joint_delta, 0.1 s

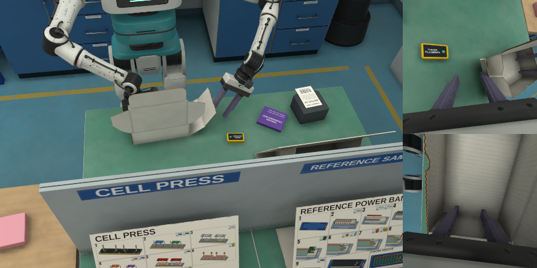R joints 88 19 -112 84 89 -71 -26, 481 -98 15, 0 -6 -100, 100 3 0, 59. L joints 79 66 -97 95 111 -47 15, 507 250 73, 23 -53 -82, -9 -85 52, 58. Torso joints 398. Base. Camera 1465 -45 1272, -58 14 -81, 19 98 3

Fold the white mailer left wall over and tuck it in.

R486493491488491509503499 L525484495517503501538501 B500500500
